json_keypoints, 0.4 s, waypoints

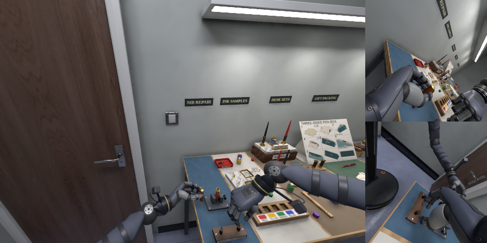R 402 -287 82, 0 0 -100, 1 100 0, 24, tips 16 27 124, 24 66 125, 6 66 126, -10 40 66, -22 39 60. L 519 -163 106, -29 -96 -5, -96 29 0, 12, tips 15 -32 124, 21 -58 125, 4 -59 125, -13 -57 121, -27 -55 109. Base. Camera 141 -17 593, 92 -17 -36, -18 -98 0
{"right": {"points": [401.9, -287.3, 202.3, 401.6, -309.6, 82.3, 402.0, -265.3, 82.2], "thumb": [15.5, 26.7, 124.3], "index": [23.6, 65.9, 125.2], "middle": [5.9, 66.2, 125.6], "ring": [-10.0, 39.9, 66.1], "little": [-21.6, 39.0, 59.7]}, "left": {"points": [553.2, -47.8, 111.8, 503.5, -158.0, 105.8, 533.9, -167.2, 105.9], "thumb": [14.9, -31.7, 124.1], "index": [20.8, -58.2, 125.1], "middle": [4.1, -58.8, 125.1], "ring": [-13.1, -56.6, 121.1], "little": [-27.1, -55.3, 109.5]}, "base": [0.0, 0.0, 0.000]}

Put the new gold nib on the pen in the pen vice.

{"right": {"points": [401.8, -286.9, 160.9, 401.0, -309.6, 40.9, 401.1, -264.9, 40.8], "thumb": [15.5, 26.8, 124.3], "index": [23.6, 65.8, 125.2], "middle": [5.9, 66.1, 125.6], "ring": [-10.1, 40.2, 65.4], "little": [-21.3, 39.1, 59.8]}, "left": {"points": [553.7, -47.8, 111.6, 509.6, -159.7, 105.7, 528.8, -165.4, 105.7], "thumb": [15.5, -42.9, 121.0], "index": [20.0, -50.2, 122.6], "middle": [4.3, -56.1, 123.9], "ring": [-12.9, -55.3, 120.6], "little": [-27.0, -55.3, 109.5]}}
